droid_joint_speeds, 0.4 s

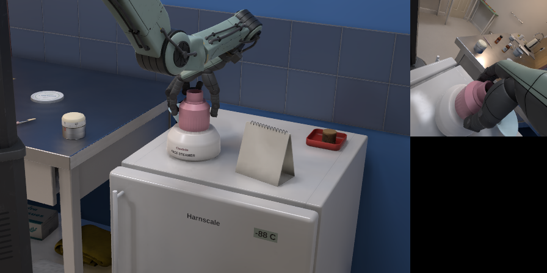R joints -27 33 63 35 -111 -109, 496 330 126, 0 0 -100, -81 58 0, 85, tips 20 4 149, 31 108 150, 8 108 150, -13 48 79. Torso joints 816. Base. Camera -296 -1174 731, 45 81 -37, 88 -47 3

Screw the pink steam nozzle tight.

[0.00, 0.00, 0.01, 0.00, -0.01, -0.01, 0.30, 0.001, 0.009, 0.000, 0.000, -0.006, 0.000, 0.000, -0.010, 0.000, 0.000, 0.000, 0.000, 0.000, 0.000, 0.000, 0.000]
